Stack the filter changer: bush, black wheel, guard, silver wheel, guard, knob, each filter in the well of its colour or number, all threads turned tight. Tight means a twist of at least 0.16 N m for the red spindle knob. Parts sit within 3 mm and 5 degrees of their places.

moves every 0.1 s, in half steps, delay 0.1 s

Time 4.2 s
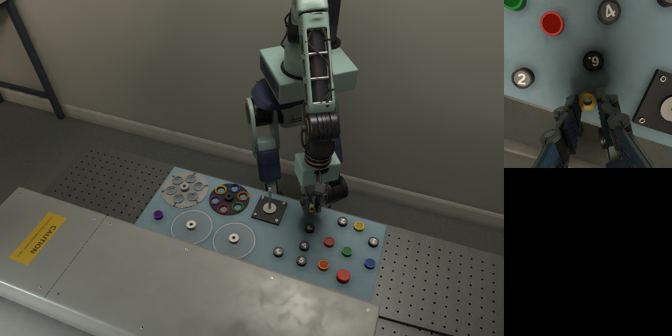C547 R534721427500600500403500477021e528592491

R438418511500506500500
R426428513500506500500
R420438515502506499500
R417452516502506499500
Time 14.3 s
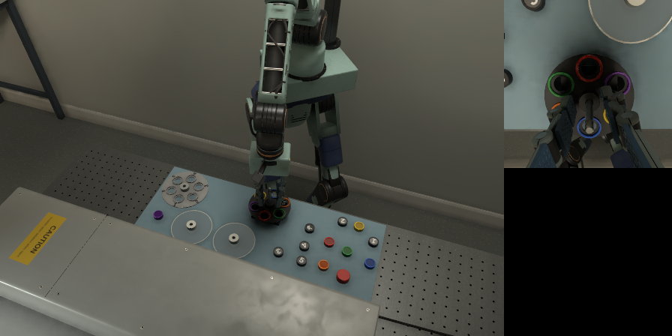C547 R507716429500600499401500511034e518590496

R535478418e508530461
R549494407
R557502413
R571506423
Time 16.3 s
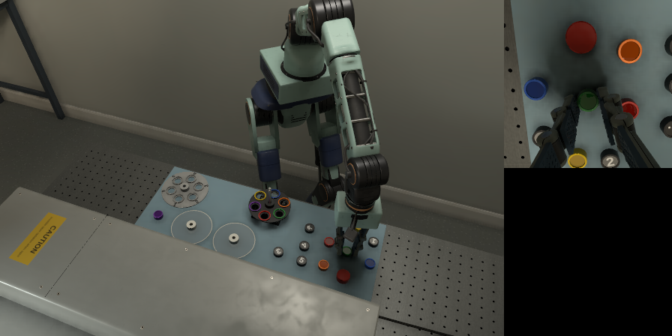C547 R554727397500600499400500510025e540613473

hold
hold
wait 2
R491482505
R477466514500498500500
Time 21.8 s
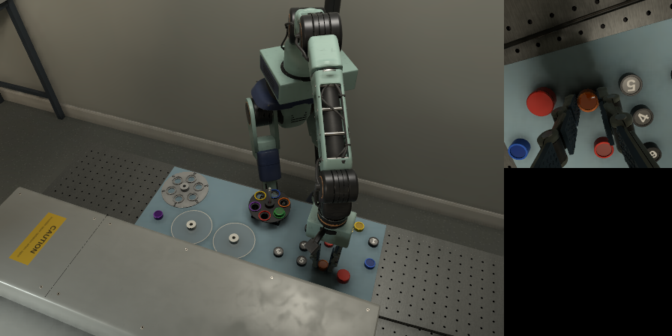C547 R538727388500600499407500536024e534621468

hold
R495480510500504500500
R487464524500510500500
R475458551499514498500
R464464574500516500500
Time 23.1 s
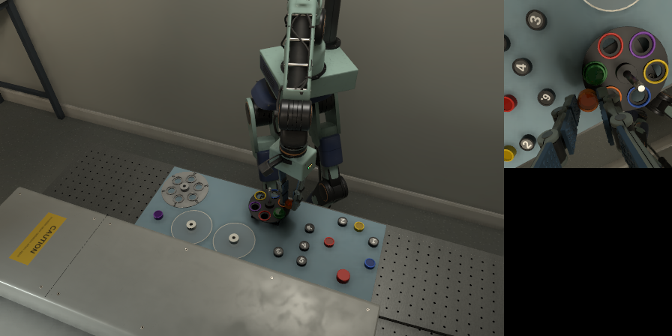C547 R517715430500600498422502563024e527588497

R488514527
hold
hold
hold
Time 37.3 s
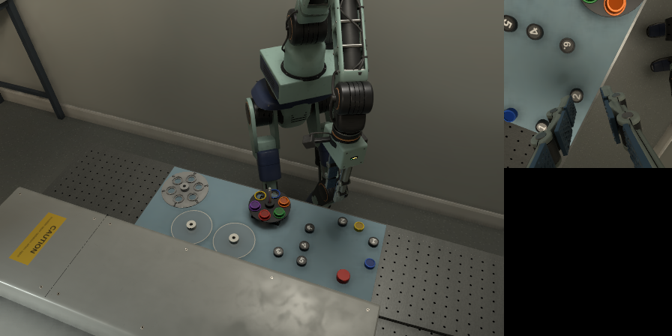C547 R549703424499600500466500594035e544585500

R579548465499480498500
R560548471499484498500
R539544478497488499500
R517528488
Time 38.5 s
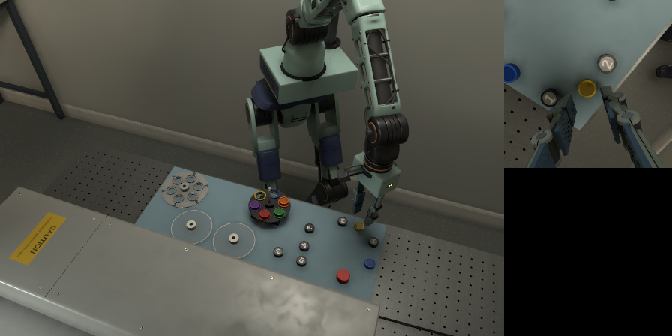C547 R566720417500600499445500584035e551597486

R501542502
R500532500
R500522500
R500510500
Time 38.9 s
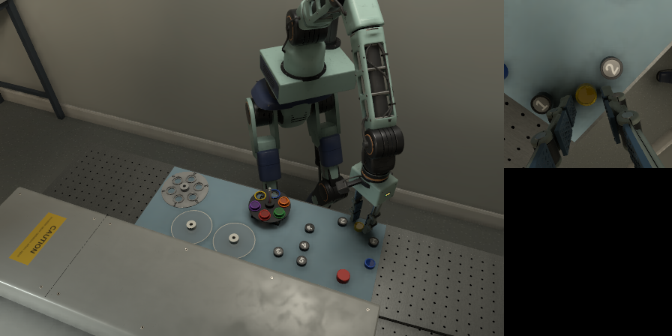C547 R566727417500600499444501583035e552601484

hold
hold
R500500500500500500479
hold
hold
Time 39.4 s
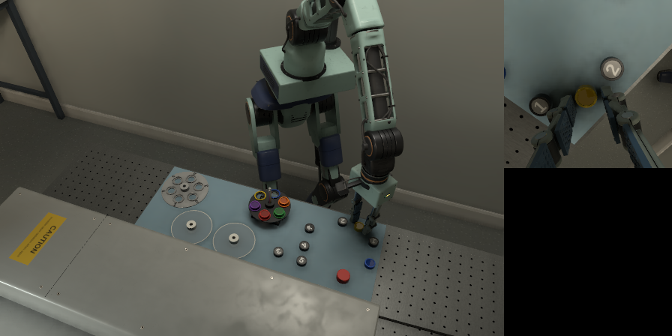C547 R566727417500600499444501583027e552601483

hold
hold
hold
hold
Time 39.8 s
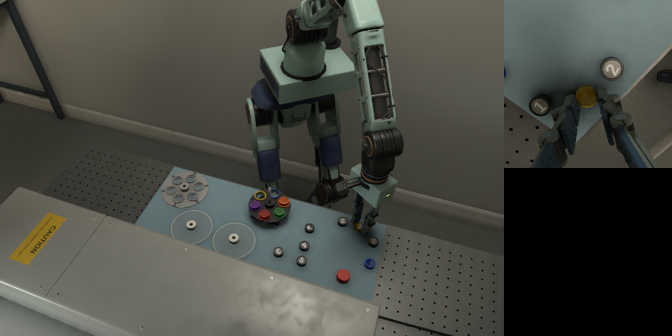C547 R566727417500600499444501583024e552601483

hold
R492480507500494500500
R480462515500486500500
R456456532500480500500
R435464545500476500500
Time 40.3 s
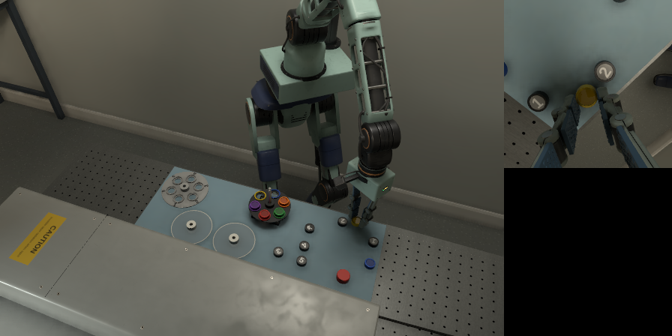C547 R563722419500600499438501579024e550598486

R422470550500474500500
R418476549501474502500
R414484546503474501500
R412488541503474501500
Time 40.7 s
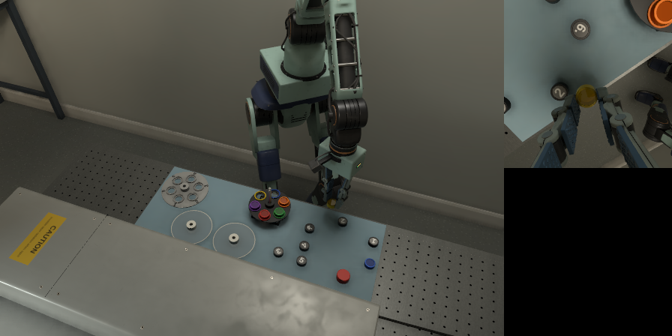C547 R544716431500600498423501563024e538587497

R409490536502476499500
R405490532500476500500
R405494526501474502500
R405498520501474502500
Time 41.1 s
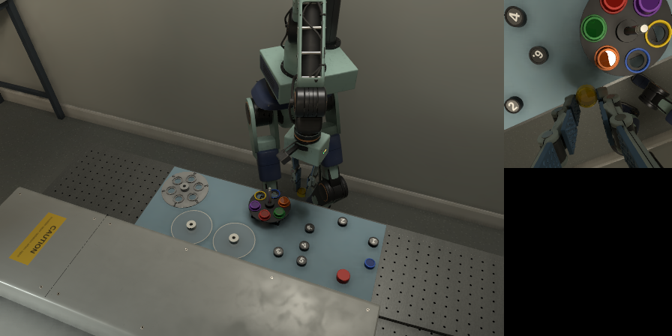C547 R524714438501600499412501548024e528583503

R401502515501474502500
R405506512501476502500e448508503
R422512506500478500500e453512497
R444518502500484500500e468514492
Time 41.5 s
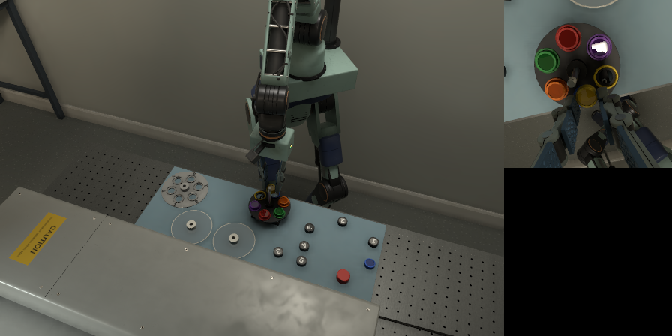C547 R506715441501600499406501533024e520584504

R471514502501492502500
hold
hold
hold
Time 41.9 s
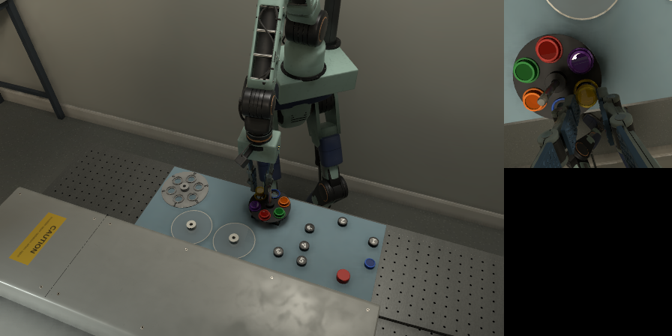C547 R500717441500600499404500528024e516586503

R501508497
R501516497
R500518500
R501514502499498498510
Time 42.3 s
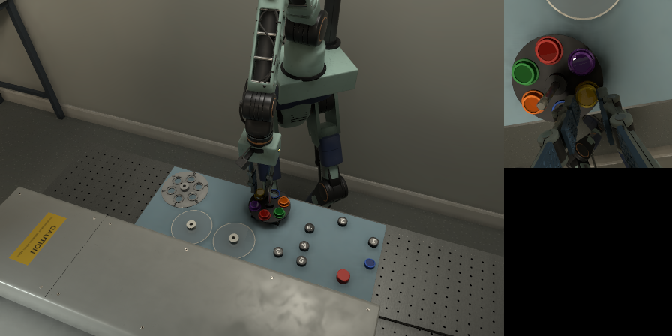C547 R500719441500600499404500528024e516587502

R501508502
R500504500500500500500
hold
hold
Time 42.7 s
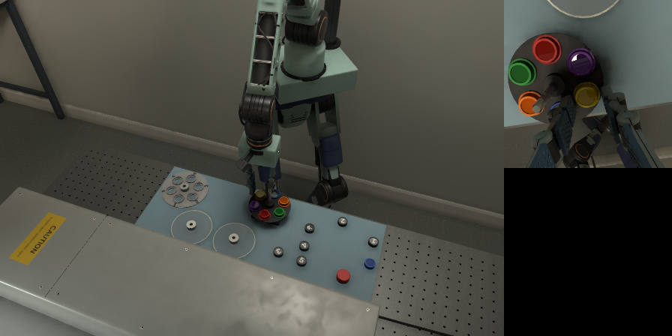C547 R500721441501600499404501527035e515588501

hold
R510478499
R524458496
R556458489500502500500
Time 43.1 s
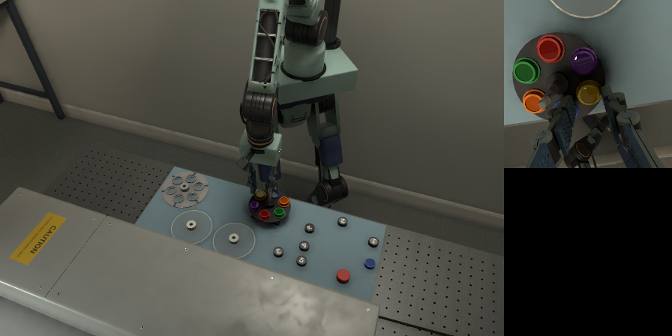C547 R502717441501600499404501527035e516587502

R586470481500504500500
R601484474
R601492468500502500500
R596500461500504500500
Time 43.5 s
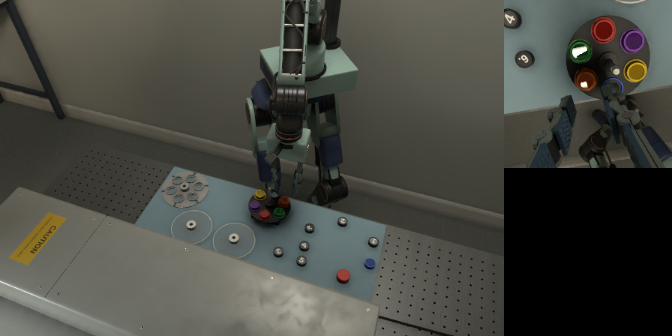C547 R523712435500600499404501529035e526584502

R594504455
R592508447500502500500
R587510440499502498500
R582512432499504498500
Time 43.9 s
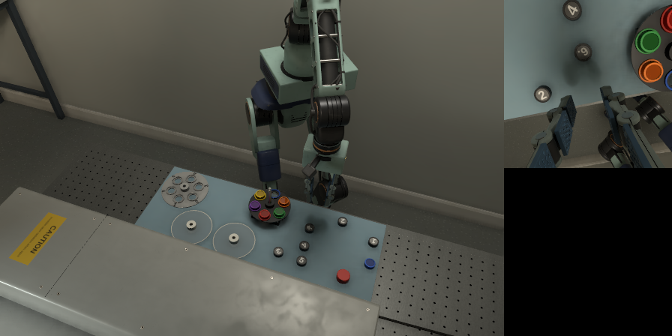C547 R543713424500600499405500531035e535590494

R575514428
R570518421497502499500
R563520417497502499500
R556520411498504501500
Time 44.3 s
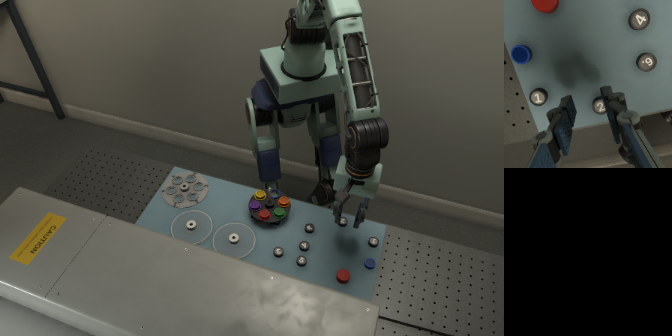C547 R557716410500600499406501533035e540598485

R550522411
R537526424497502499500
R525524443
R512514468
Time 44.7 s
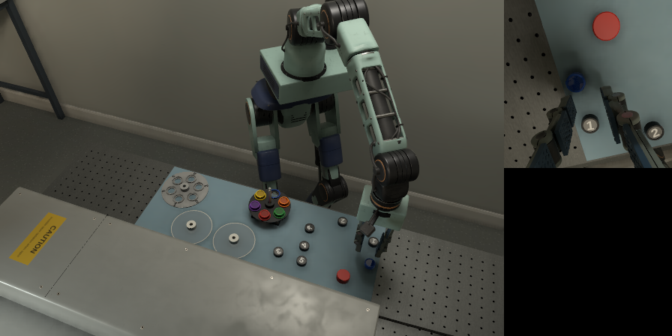C547 R567722391500600500406500535035e548618471

hold
hold
R498498501500500500500
hold
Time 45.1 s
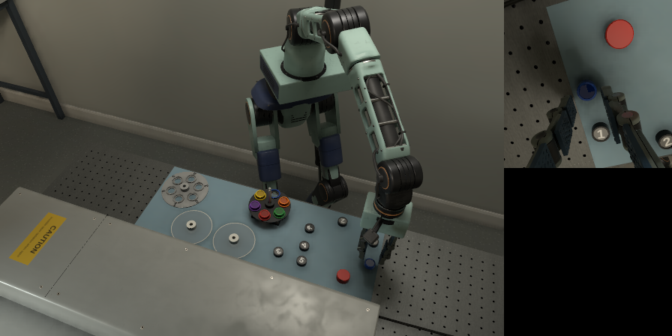C547 R567722390500600499406501535035e548620470

hold
R500520500
R499536498500500500479
R499530498
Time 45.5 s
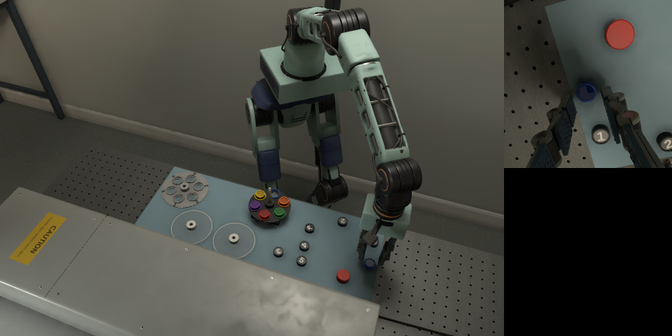C547 R567726390500600500406500535034e549622469

hold
hold
hold
hold
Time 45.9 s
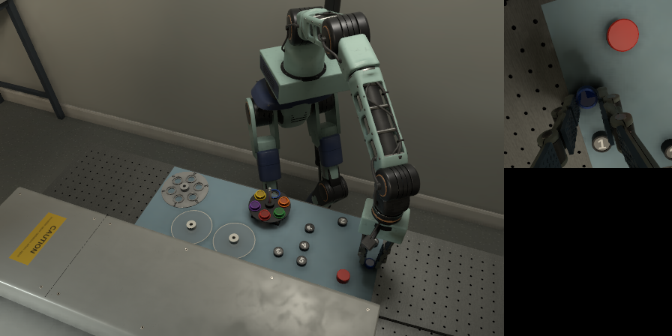C547 R567727390500600499406501535024e549622469

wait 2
R491484510e484480508
R476468523e475456519
R453460542
R433468559
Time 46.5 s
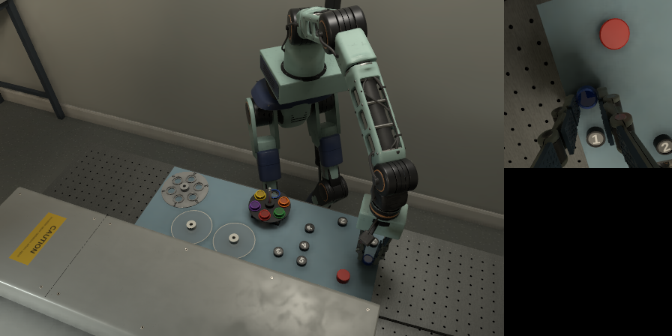C547 R565724392500600499406501535024e546618471

R424476568
R425480570
R425482570
R423484571
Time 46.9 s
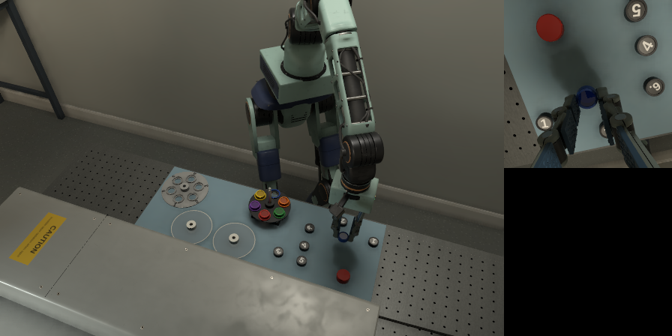C547 R548718407501600498406501535024e535599483

R421486572
R423490571
R423492571
R423494571
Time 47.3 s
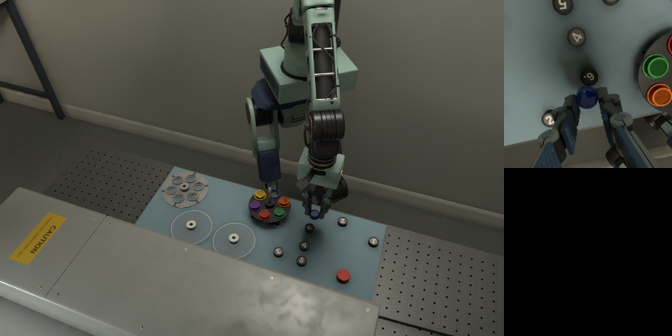C547 R531715423501600499406501535024e528590494

R421496572
R425500570
R437510557
R454516543
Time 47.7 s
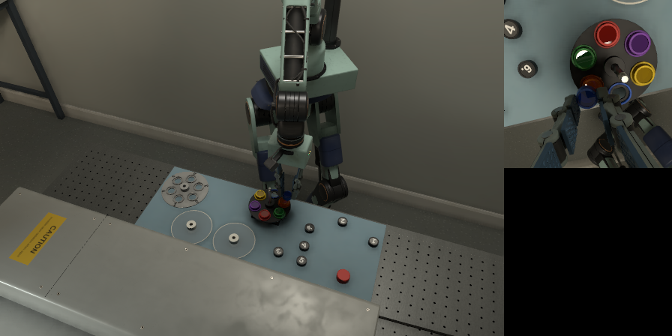C547 R515715438501600499406501535024e522584503

R476512521
hold
hold
hold
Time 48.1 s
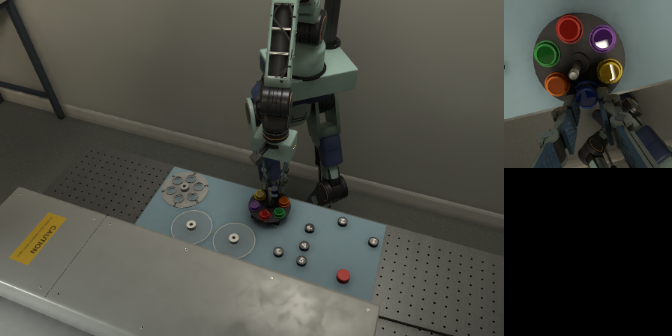C547 R510717442500600499406501535024e521584503

R501510502
R501518502
R500518500
R500514500500502500510
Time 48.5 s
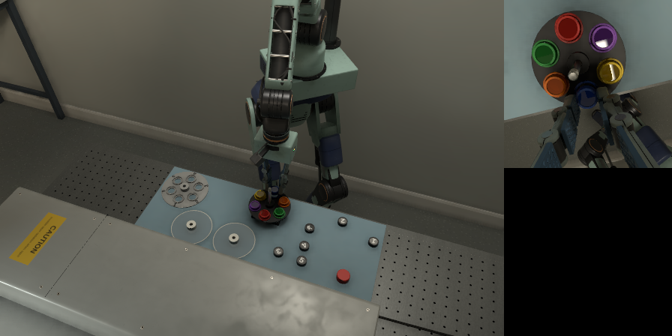C547 R510719442500600499406501535024e521585502

hold
hold
hold
hold
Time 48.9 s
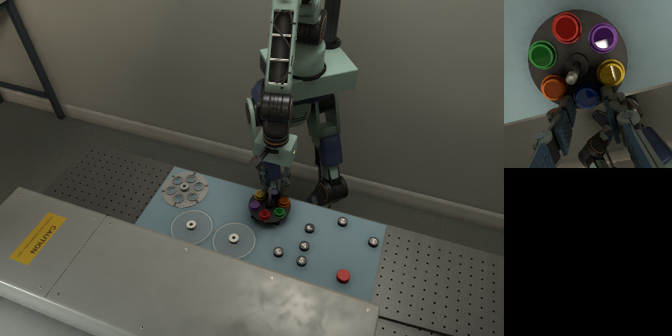C547 R510720442500600499407501536035e521586501

hold
R499476498500496500500
R497448497500494500500
R490422489500492500500
R479412476500490500500
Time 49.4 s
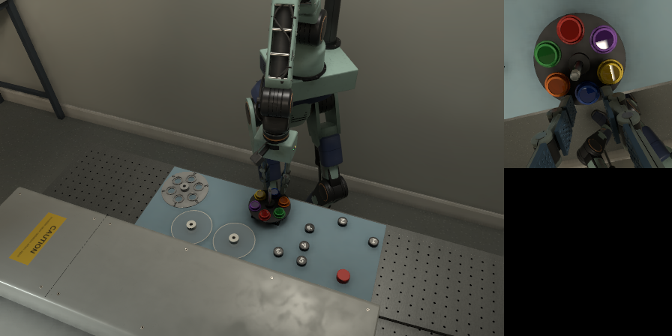C547 R510713442500600499406501533035e522582506

R463424454500490500500
R449450437500490500500
R438484424502488499500
R434510419500488500500e452552440
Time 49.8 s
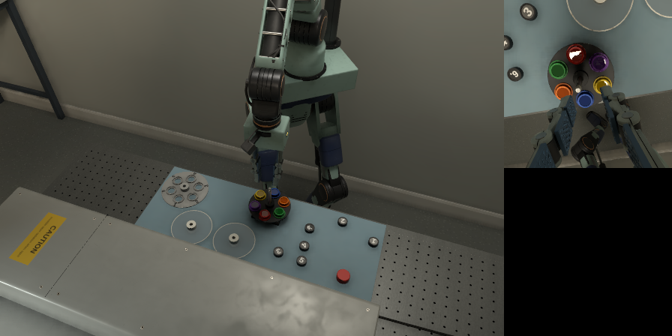C547 R501699431500600499403501526035e518585503

R437534422500488500500
R442550429498488501500
R449566437498488501500
R456574445498490501500
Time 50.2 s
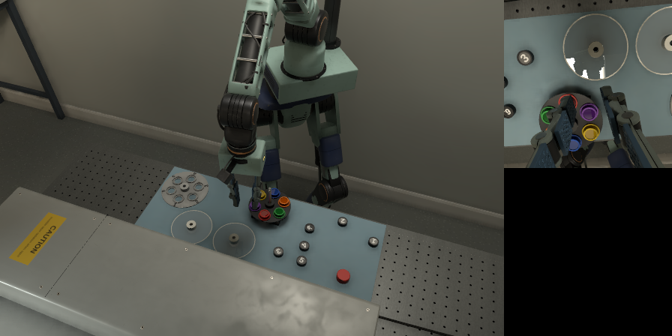C547 R488707415501600500401501516035e508600489

R469574460498492501500
R484564478498492501500
R493538492
hold
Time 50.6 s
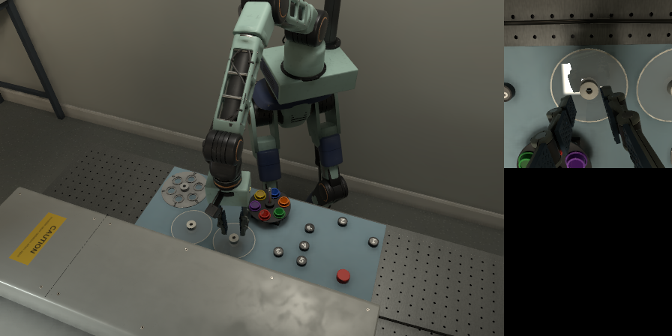C547 R482721408501600500401501510035e504611482

hold
hold
R502516499
R502528499498500501500
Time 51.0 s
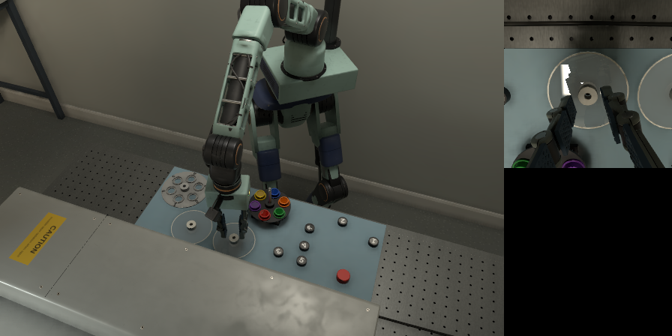C547 R482722408501600499401501510035e504611482

R500530500
R500518500
R501510502
hold
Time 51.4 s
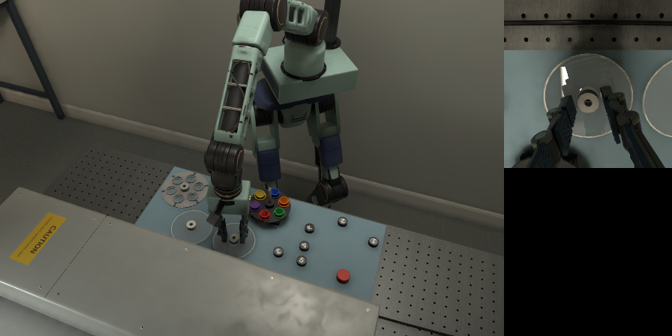C547 R482727408501600499401501510035e503612481

hold
R500500500500500500479
hold
hold
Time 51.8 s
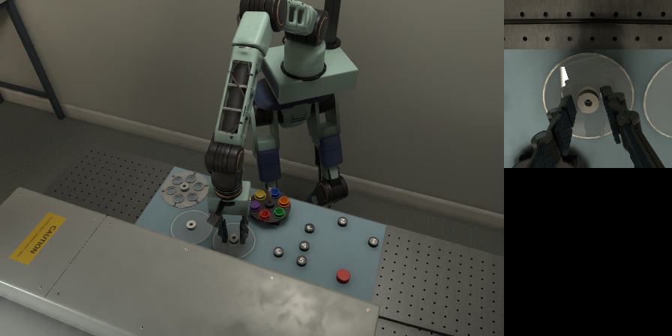C547 R482727408501600499401501510033e503612481

hold
hold
hold
hold
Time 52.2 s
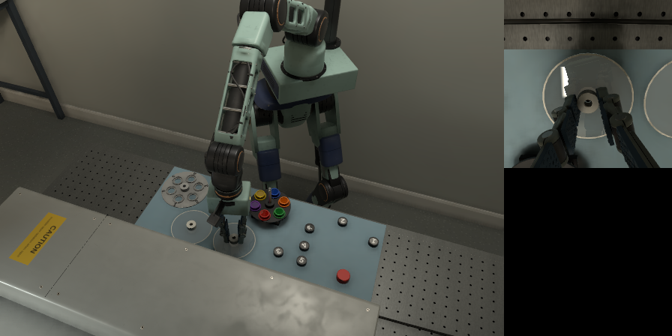C547 R482727408501600499401501510024e503612481

hold
R500478500500504500500
R503452501500508500500
R509428508501512502500
R516416516500516500500
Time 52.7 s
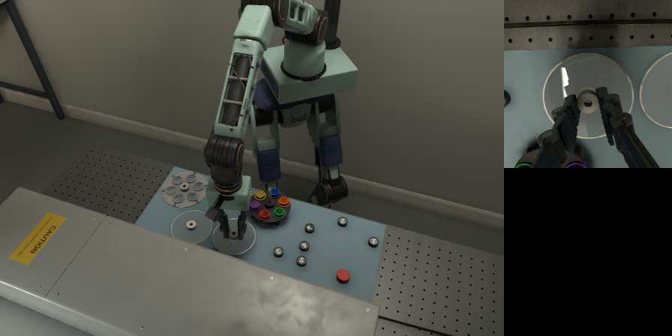C547 R482720408501600499401501514024e504610483

R526414527502516499500
R536422538502516499500
R548442547502516499500
R557456556502516499500
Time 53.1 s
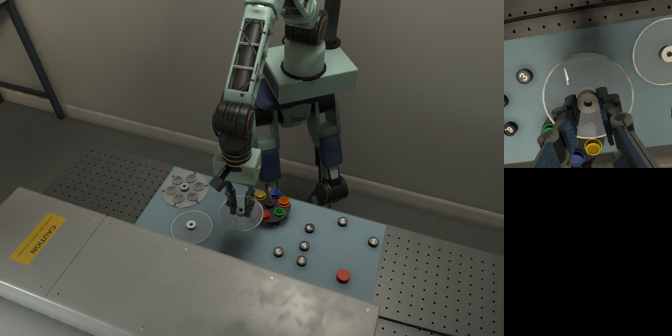C547 R490702416500600498404501527024e512594493

R562474563502516499500
R564490563502516499500
R554506553500514500500
R541514541500510500500
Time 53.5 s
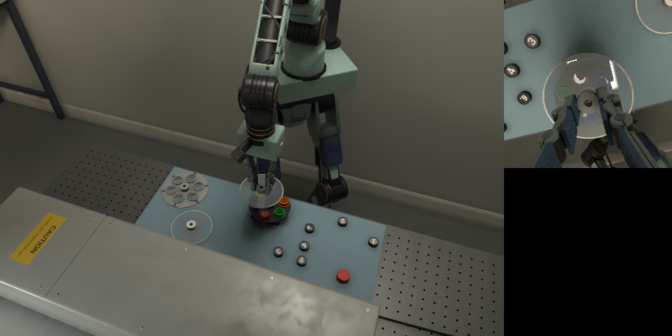C547 R503699429500600498408500538024e521584504

R520512523
R506504506
hold
hold
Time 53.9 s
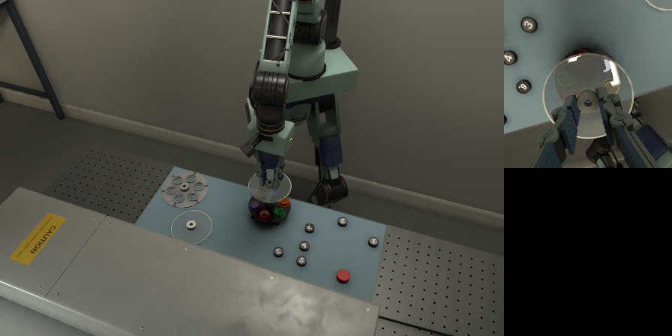C547 R506701432500600499408500540024e522583505

R500508500
R499518498502500499500
R500522500502492499500
R502518499500482500500
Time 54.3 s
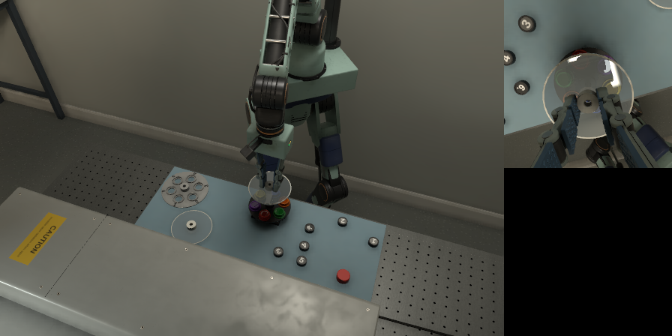C547 R506704431500600500408500538024e521584503

R501516502498476501500
R500518500500474500500
R500526500500472500500
R500532500499470498500
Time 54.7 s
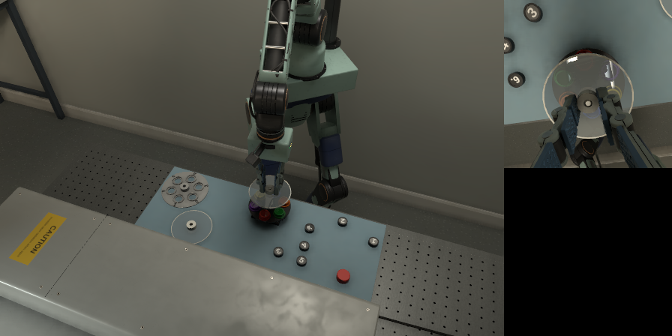C547 R506707432500600499403500522024e520585502

R500538500500480500500e480516486
R500540500500492500500e483518482
R500534500
R500522500500500500510
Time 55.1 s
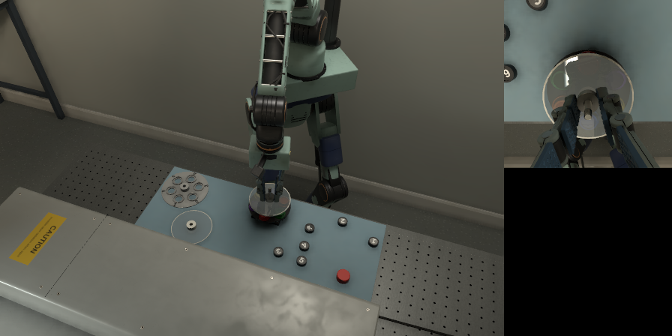C547 R506716432501600499401501510024e516589498

hold
hold
hold
hold
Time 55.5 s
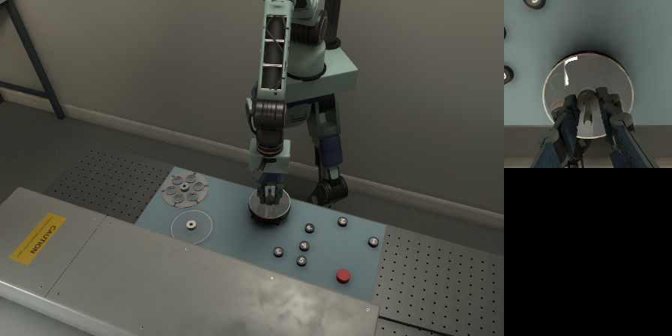C547 R506717432500600499401501510025e516590498

hold
hold
hold
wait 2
R500476500
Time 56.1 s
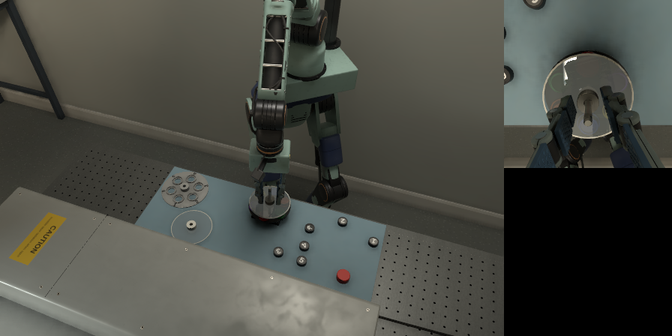C547 R506717432500600499401501510034e516590498

R498450501
R489424504
R477412508
R454418514
